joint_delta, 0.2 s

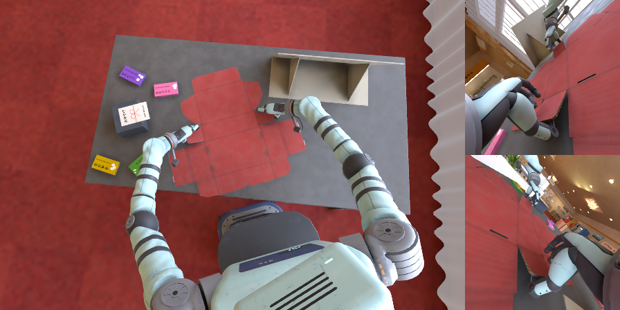R joints 38 25 -32 47 115 -53 -68, 557 -154 797, 15 28 -95, 46 83 32, 28, tips 13 11 90, 13 67 91, 5 37 62. L joints 40 29 -43 48 125 -47 -71, 556 154 798, 16 -28 -95, -46 83 -32, 29, tips 14 -11 90, 13 -68 91, 5 -37 62. Torso joints 333. Base. Camera 199 66 1886, 21 -4 -98, -27 -96 -2

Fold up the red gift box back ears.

R498521474564466521570501t500499500i500500500m500500500 L508526466564461532572499t500500500i500499500m500500500 B500500500
